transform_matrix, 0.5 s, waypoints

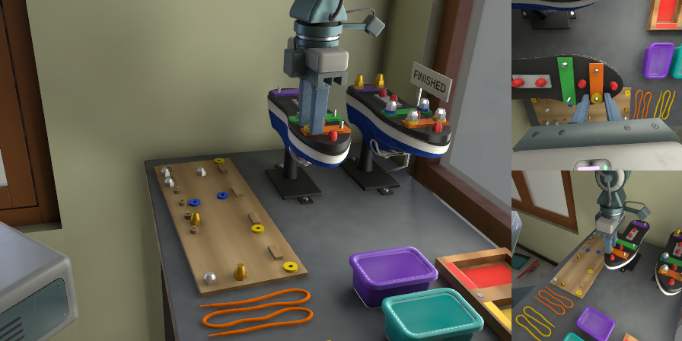R 570 -203 948, 1 -1 -100, -60 -80 0, 28. Base. Camera -107 -527 1229, 76 47 -44, 54 -84 3
matrix: 0.800 -0.600 0.006 0.570 -0.600 -0.800 -0.008 -0.203 0.010 0.003 -1.000 0.948; gripper: 0.028
base: 0.000 0.000 0.000

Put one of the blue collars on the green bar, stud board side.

matrix: 0.805 -0.593 0.006 0.568 -0.593 -0.805 -0.008 -0.193 0.009 0.003 -1.000 0.969
